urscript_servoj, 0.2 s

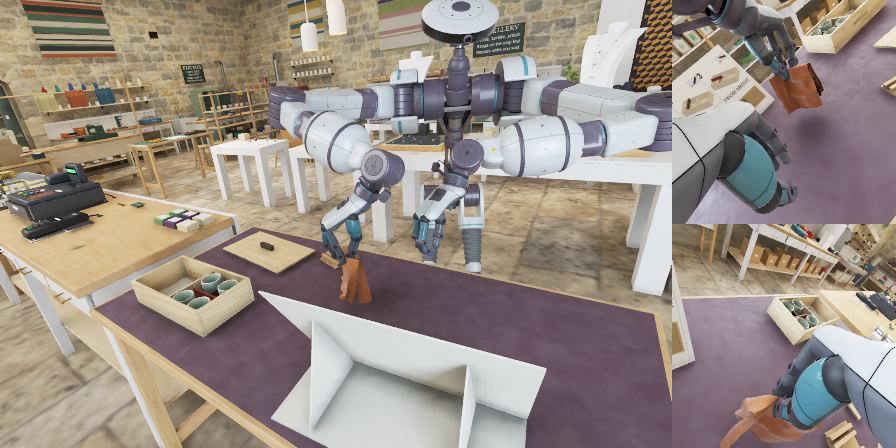R joints 119 46 -114 104 68 -99 140, 705 -317 994, 1 1 -100, 15 -99 -1, 0, tips 20 42 154, 30 61 154, 7 64 155. L joints 102 32 -97 120 47 -61 59, 588 -97 972, 0 -1 -100, -77 64 0, 26, tips 21 -35 153, 30 -81 155, 6 -81 154. Torso joints 503. Base. Camera 1463 -106 1421, -88 -26 -39, -24 97 -11
servoj([2.0810, 0.8092, -1.9931, 1.8142, 1.1847, -1.7311, 2.4359]) # right
rq_move(255) # right
set_thumb([0.020, 0.042, 0.154]) # right
set_index([0.030, 0.061, 0.154]) # right
set_middle([0.007, 0.064, 0.155]) # right
servoj([1.7805, 0.5503, -1.6917, 2.0891, 0.8255, -1.0714, 1.0334]) # left
rq_move(200) # left
set_thumb([0.021, -0.035, 0.153]) # left
set_index([0.030, -0.081, 0.155]) # left
set_middle([0.006, -0.081, 0.154]) # left
set_torso([0.503])
set_base([0.000, 0.000, 0.0000])

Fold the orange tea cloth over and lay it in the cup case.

servoj([2.0616, 0.8668, -1.9977, 1.7844, 1.1854, -1.6390, 2.3641]) # right
set_thumb([0.024, 0.073, 0.143]) # right
set_index([0.029, 0.043, 0.146]) # right
set_middle([0.006, 0.055, 0.150]) # right
servoj([1.7811, 0.5488, -1.6913, 2.0885, 0.8247, -1.0724, 1.0342]) # left
set_middle([0.006, -0.082, 0.154]) # left
set_base([0.000, 0.000, -0.0004])
